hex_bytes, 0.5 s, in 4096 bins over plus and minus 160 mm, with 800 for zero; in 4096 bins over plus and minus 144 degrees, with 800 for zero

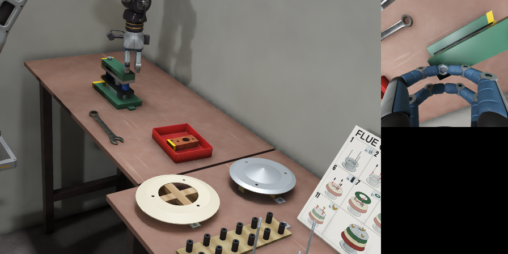R -136 667 1698, -1 100 0, -12 0 99, 13, tips 18 -16 130, 18 13 131, -18 6 127, -18 -6 127. Camera 1650, 5 45 89, 99 -10 0

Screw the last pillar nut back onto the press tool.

8747317FA7FB7FEB7EFFF8008008008007F47FF800800800800800800
